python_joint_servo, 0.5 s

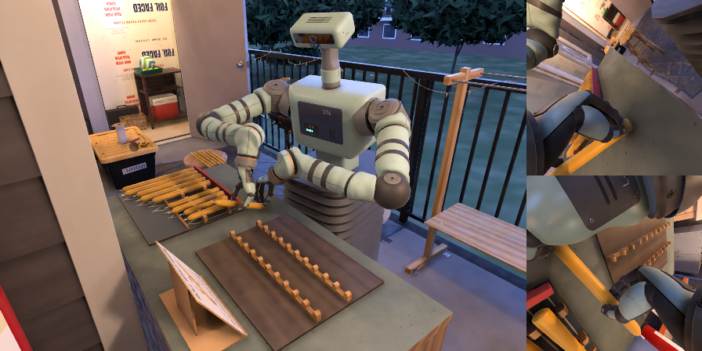R joints 82 33 -63 103 87 -102 22, 507 -4 934, 40 -47 -79, 19 88 -43, 15, tips 12 26 104, 16 53 105, 3 53 105. L joints 68 46 -64 121 85 -62 6, 393 -2 889, 19 -8 -98, 7 100 -7, 5, tips 13 -32 104, 18 -49 105, 3 -52 106. Torso joints 218. Base. Camera 1078 713 1468, -62 -65 -44, -70 71 -4
right.servo_j([1.433, 0.574, -1.104, 1.795, 1.526, -1.783, 0.388])
right.gripper.move(0.015)
right.move_thumb(0.012, 0.026, 0.104)
right.move_index(0.016, 0.053, 0.105)
right.move_middle(0.003, 0.053, 0.105)
left.servo_j([1.178, 0.799, -1.115, 2.113, 1.478, -1.087, 0.104])
left.gripper.move(0.005)
left.move_thumb(0.013, -0.032, 0.104)
left.move_index(0.018, -0.049, 0.105)
left.move_middle(0.003, -0.052, 0.106)
torso.move(0.218)
base.move(0.000, 0.000, 0.000)

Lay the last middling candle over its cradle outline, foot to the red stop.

right.servo_j([1.280, 0.658, -0.975, 1.887, 1.418, -1.524, 0.165])
right.gripper.move(0.000)
right.move_thumb(0.015, 0.044, 0.097)
right.move_index(0.016, 0.039, 0.100)
right.move_middle(0.003, 0.049, 0.104)
left.servo_j([1.343, 0.711, -1.223, 2.094, 1.480, -1.339, 0.448])
left.gripper.move(0.004)
left.move_thumb(0.013, -0.033, 0.104)
left.move_index(0.018, -0.049, 0.106)
left.move_middle(0.003, -0.049, 0.105)
base.move(0.000, 0.000, 0.004)
